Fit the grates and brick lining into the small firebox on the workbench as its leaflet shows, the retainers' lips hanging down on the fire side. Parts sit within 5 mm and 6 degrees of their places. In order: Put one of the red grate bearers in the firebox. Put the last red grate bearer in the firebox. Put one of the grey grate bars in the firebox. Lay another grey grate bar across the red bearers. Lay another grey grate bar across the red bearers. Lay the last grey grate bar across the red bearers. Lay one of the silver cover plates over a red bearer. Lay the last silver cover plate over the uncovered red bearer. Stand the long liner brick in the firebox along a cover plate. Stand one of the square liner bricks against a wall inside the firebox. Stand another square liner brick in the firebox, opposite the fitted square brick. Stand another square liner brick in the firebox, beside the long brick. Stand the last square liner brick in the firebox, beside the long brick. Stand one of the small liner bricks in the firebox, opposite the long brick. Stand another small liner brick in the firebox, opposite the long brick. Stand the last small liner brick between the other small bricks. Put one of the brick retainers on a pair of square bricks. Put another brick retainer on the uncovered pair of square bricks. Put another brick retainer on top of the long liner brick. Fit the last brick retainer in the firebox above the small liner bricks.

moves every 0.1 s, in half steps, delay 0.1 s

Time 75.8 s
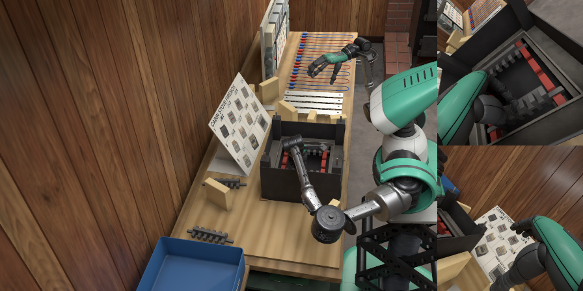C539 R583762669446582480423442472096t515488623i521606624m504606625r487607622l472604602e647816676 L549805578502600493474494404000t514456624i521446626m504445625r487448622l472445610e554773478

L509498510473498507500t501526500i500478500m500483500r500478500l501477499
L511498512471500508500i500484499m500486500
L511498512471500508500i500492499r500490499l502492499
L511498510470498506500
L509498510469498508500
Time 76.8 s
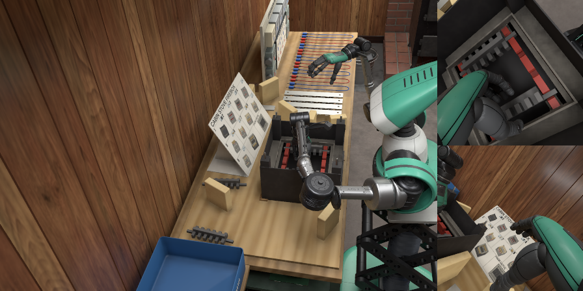C539 R583762669446582480423442472096t515488623i521606624m504606625r487607622l472604602e647816676 L552804581493587451478451416047t515484624i521422625m504422626r487422621l473420609e549761502

hold
hold
L499508498e501496496
L501522496
L500532492499502498500
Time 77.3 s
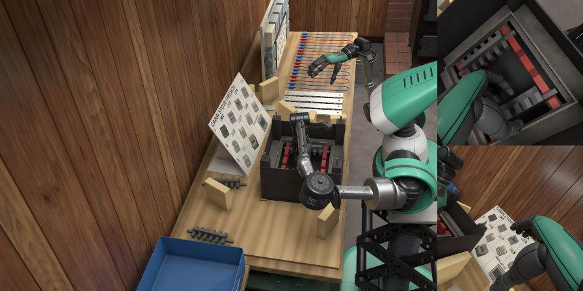C539 R583762669446582480423442472096t515488623i521606624m504606625r487607622l472604602e647816676 L552807581493587451478451416047t515484624i521422625m504422626r487422621l473420609e549761502

L498536492
L498534494500500500500
L499528496
L499520496
L499512498
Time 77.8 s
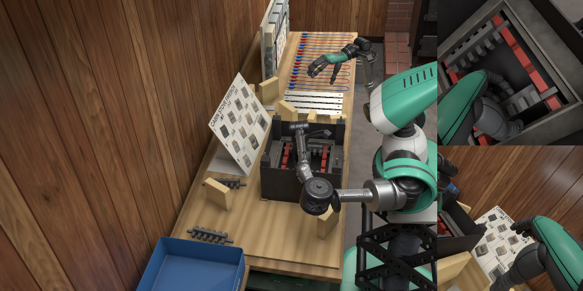C539 R583762669446582480423442472096t515488623i521606624m504606625r487607622l472604602e647816676 L552814579493587451478450416047t515484624i521422625m504422626r487422621l473420609e548765500

L499506498
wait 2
Lt500499500m500501499l500499500
Lt500494500i500505500m500506499r500505500l500504500
Lm500505500l500504500
Li500505500m500505500r500505500
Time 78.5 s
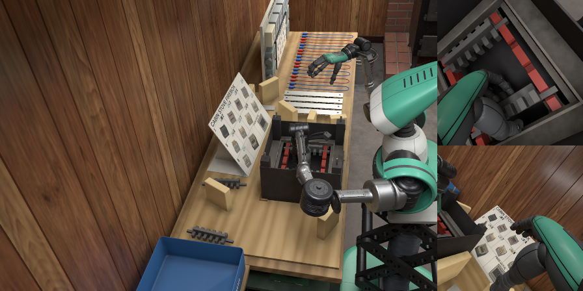C539 R583762669446582480423442472096t515488623i521606624m504606625r487607622l472604602e647816676 L552815579493587451478451416044t515483624i521423625m504424625r487423621l473420609e548766500

Lt500496500i500505500m500499500r500505500l500504500
L502500499i500499500r500502500l500504500
Lt500497500i500499500r500499500l500504500
Lt500496500l500504500
Ll500504500
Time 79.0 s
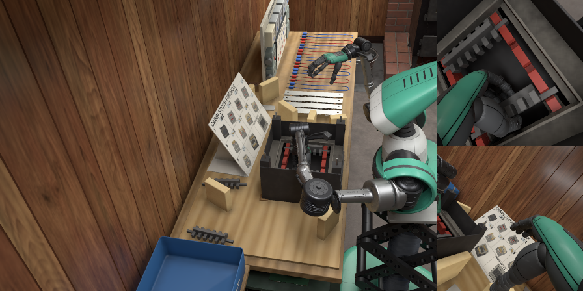C539 R583762669446582480423442472096t515488623i521606624m504606625r487607622l472604602e647816676 L552816579493587451478451416036t515477624i521426625m504425625r487427622l473427609e548766500

Lt500499500l500505500
Lt501487497i500508499m500504499r501502500l500499500
Lt503473491i499515497m500508498r501504499l500499500
Lt504464485i499520495m501510497r501505499
Lr500505499l500501500
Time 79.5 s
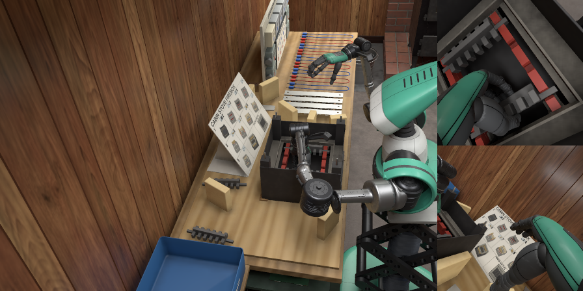C539 R583762669446582480423442472096t515488623i521606624m504606625r487607622l472604602e647816676 L552816579493587451477451416030t515473624i521428625m504428625r488427621l472429609e548766500

L501498502t504466485i500520494m501510497l500503500
Lr500506499
hold
hold
L501498502502500499500
L500498500504500499500
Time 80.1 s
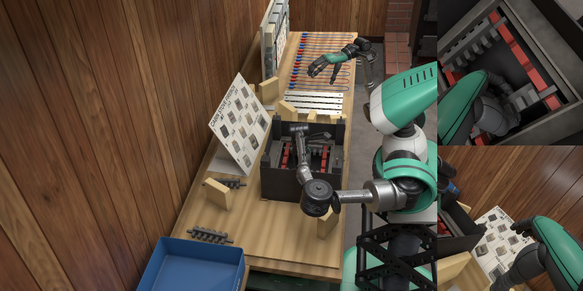C539 R583762668446582480423442472096t515488623i521606624m504606625r487607622l472604602e647816676 L552816579493587451477451416027t515471624i522429625m505429624r488427621l473430610e548766499

L499496498510500497500
L499494498514498496500
L499494498517498495500t503467486m500508498l501503499
L499492498517498495500
L499490498
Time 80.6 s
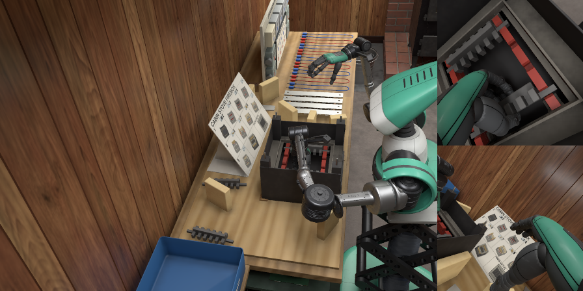C539 R583762669446582480423442472096t515488623i521606624m504606625r487607622l472604602e647816676 L552816578495591459476459412027t516471623i522429625m505429624r488427621l473430609e549768494

L500488500504500499500
L501484502
L502482501
L502484501
hold
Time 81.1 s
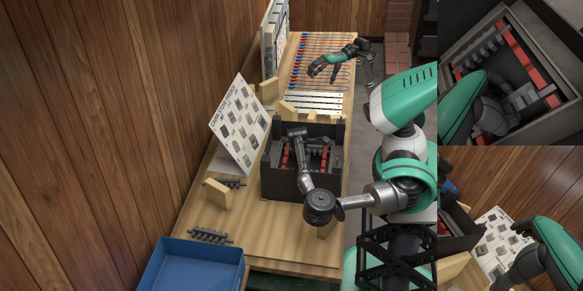C539 R582762669446582480423442472096t515488623i521606624m504606625r487607622l472604602e647816676 L551814578496593464475464410027t516471623i522429625m504430625r488427622l473430609e549769492

L501486502
hold
hold
L502488499t502471488i499520495r501507498
L502482499
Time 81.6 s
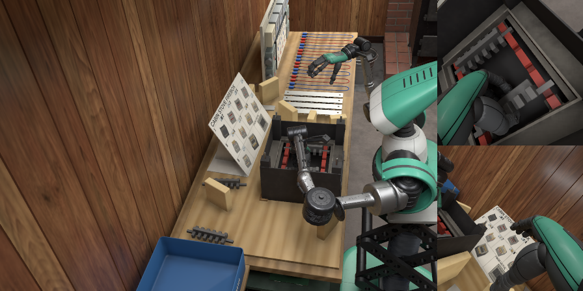C539 R583762669446582480423442472096t515488623i521606624m504606625r487607622l472604602e647816676 L551813579496593464475464410023t516468623i522429625m505431624r487427622l473429609e549768492

L502474499e502484499
L502466499e502478501
L502446499
L502430499t500473488i498520494
L502412499
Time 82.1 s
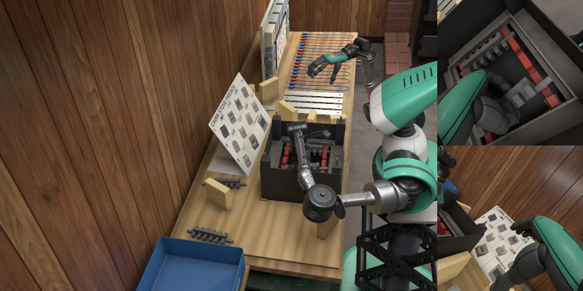C539 R582762669446582480423442472096t515488623i521606624m504606625r487607622l472604602e647816676 L551806579496593463475464410021t518467623i522429625m505432624r488427621l472430609e550765493

L502406499
L499402496e507458511
L496404493t499474489r500507499l503503500e508458508
L487408483e511460503
L478416471501500502500e512468491
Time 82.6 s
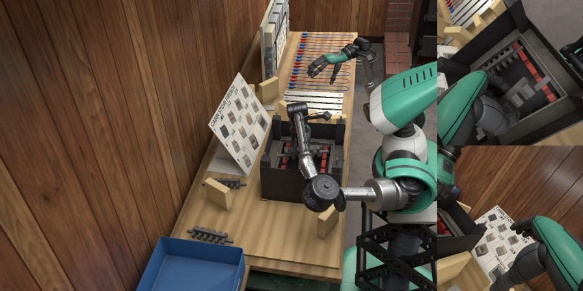C539 R582762669446582480423442472096t515488623i521606624m504606625r487607622l472604602e647816676 L551784578496593464475464410020t518467622i520430625m504433624r488428621l472431609e551756495

L465440451e509486479
L455462439t498474489m500504498r501508498l501502500e509498465
L449490433499500502500e509512454
L447508431e510520450
L449522433e512520449
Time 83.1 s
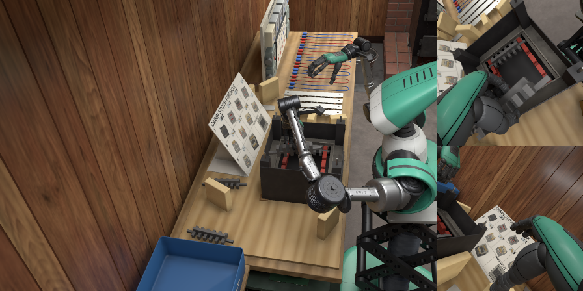C539 R582762669446582480423442472096t515488623i521606624m504606625r487607622l472604602e647816676 L541772565496593464476464410020t517467622i520430625m504433624r488428622l473431609e553753488

L452528434501502502500t497474489
L456538441
L462550448
L471562460
L478572471501500502500
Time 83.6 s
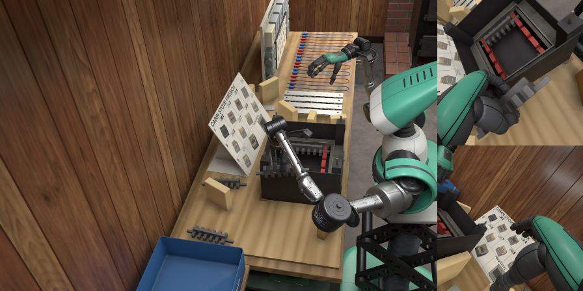C539 R582762669446582480423442472096t515488623i521606624m504606625r487607622l472604602e647816676 L528782548495593464475464410020t516467622i520430625m504433624r488428622l473430609e556760476

L487578481e513528470
L493580489
L499582496
L500584500501500502500
L500576500
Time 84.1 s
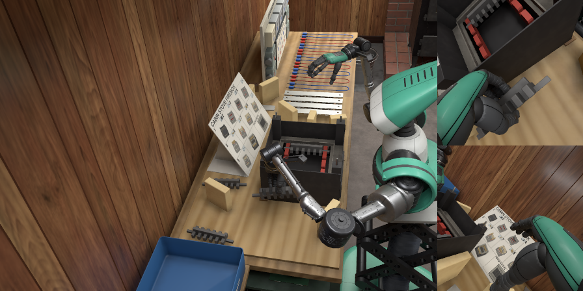C539 R582762669446582480423442472096t515488623i521606624m504606625r487607622l472604602e647816676 L524805543494593464475464410020t516467622i520430624m504433624r488428622l473430609e559769470

L502564501t498475490i501519495
L502548501
L504534501e503508495
L502516501e503500495
hold
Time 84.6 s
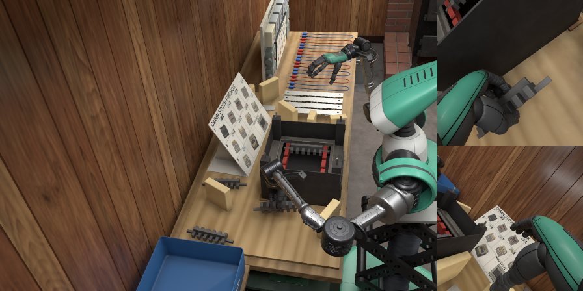C539 R582762669446582480423443472096t515488623i521606624m504606625r487607622l472604602e647816676 L524822543494593464475464410021t515467623i522430625m504433624r488428622l473430609e560775468

hold
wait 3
L502492501
L504490501
hold
L502492501501500502500
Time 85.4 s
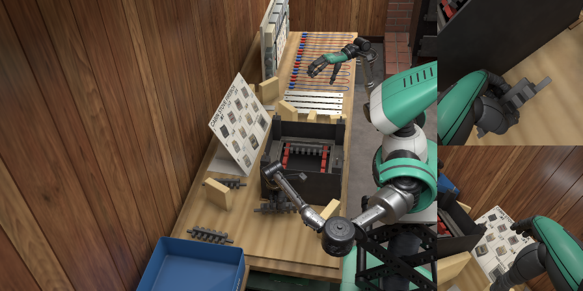C539 R582762669446582480423443472096t515488623i521606624m504606625r487607622l472604602e647816676 L524823543494593464475464410021t515467623i522430625m504433624r488428622l473430609e560775468

hold
hold
L502502499503500505500
L501510498507500513500
L501518496510500516500
L501518496512498513500
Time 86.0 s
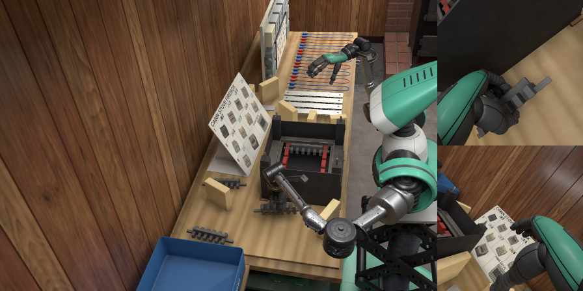C539 R582762669446582480423443472096t515488623i521606624m504606625r487607622l472604602e647816676 L524825543490594466477465409021t515467623i522430625m504433624r488428622l473430609e561776466

L501514498509498510500
L502508499507500504500
L502504499508500500500
L501502498514500498500
L500496494520500499500
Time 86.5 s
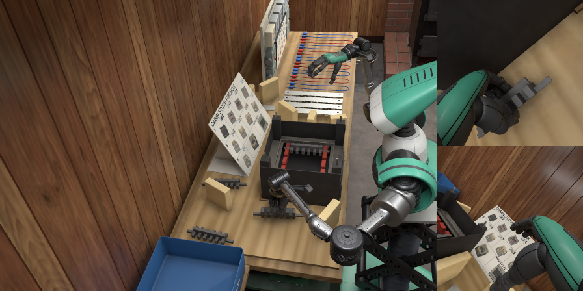C539 R582762669446582480423443472096t515488623i521606624m504606625r487607622l472604602e647816676 L524831542485596475480472406021t515467623i522431625m504433624r488428622l473430609e566779460

L501494489526500497500
L501494487532502496500
L501496487534502495500
L500496485534500495500t499475490i499518495m500503499r500509497l500503499
L499498488534500495500
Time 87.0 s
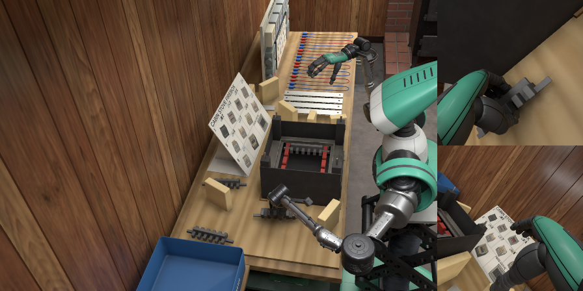C539 R582762669446582480423442472096t515488623i521606624m504606625r487607622l472604602e647816676 L524831541488599498478495402020t515467623i522431625m504433624r488428622l473430609e572781453

L499498488534500495500
L499498488534500495500
L499498488530500496500
L500498492524500498500
L498498494518498497500
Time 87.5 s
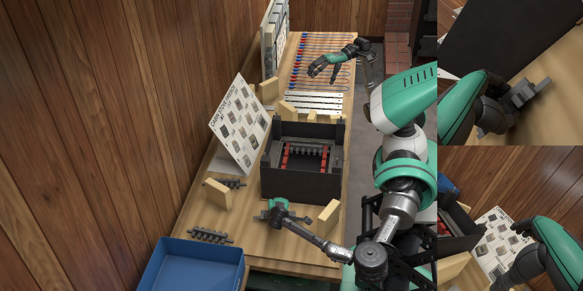C539 R582762669446582480423442472096t515488623i521606624m504606625r487607622l472604602e647816676 L523832539493595530479528406020t515468623i521431625m504433624r487429621l473431609e581783447

L499498496512500499500
hold
hold
hold
L502500499t499487496i500509498m500501500r500504499l500502500
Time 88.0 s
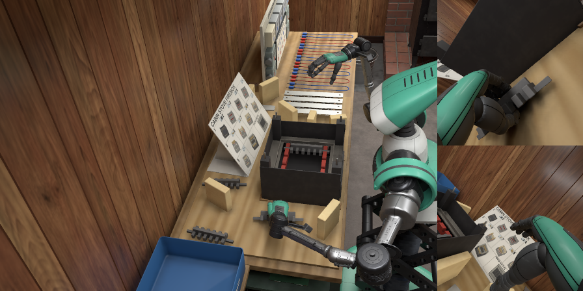C539 R583762669446582480423442472096t515488623i521606624m504606625r487607622l472604602e647816676 L523832538494593537479535409020t515468623i521431624m504433624r487429621l473431609e581783447

L502498499500500500500t500499500i500501500m500500501r500500501l500501500
Lt500501500i500499500m500499500r500499500l500499500
L501496498t500501500i500498500m500498500r500498500l500498500
L501496496t500500499i500498500m500497499r500497499l500497500
L500494494t500500499i500497500m500497500r500497500l500496500
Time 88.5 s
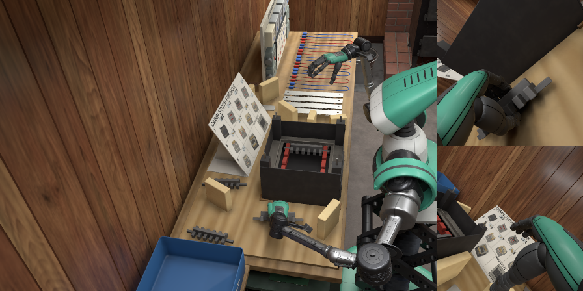C539 R583762669446582480423442472096t515488623i521606624m504606625r487607622l472604602e647816676 L523832538494593537479535409027t516472623i521429625m504432624r487427621l473429609e582783447

L499494490t499510500i500491500m500491500r500492500l500491500
L499496488t499514501i500491501m500491501
L498496486t499514501m500492501r500496500l500494500
L499496488t499508500i500499500l500497500
L499500488t499504500r500501500
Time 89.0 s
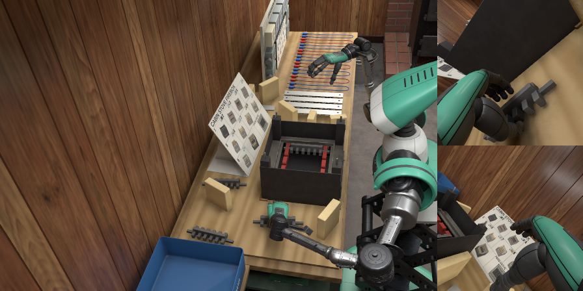C539 R583762668446582480423442472096t515488623i521606624m504606625r487607622l472604602e647816676 L523831535494593537479535409053t515488624i521419626m504421625r487419621l473420609e583783446

L499502488t500498500
Lt500496500
Lt501496500
hold
Lt500499500
L500498500
hold
